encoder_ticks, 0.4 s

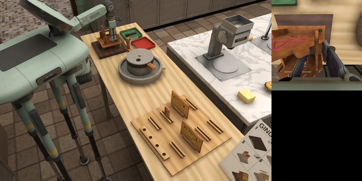R joints -71 106 80 83 75 102 8, 716 256 128, -1 0 -100, -40 -92 0, 33. Torso joints 620. Base. Camera -289 -984 1045, 51 52 -69, 68 -73 -5
1238,3257,2961,2996,2897,3205,2143,33,620,0,0,2048

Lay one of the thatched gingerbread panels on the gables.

1243,3272,2951,2979,2886,3221,2149,33,620,0,0,2048
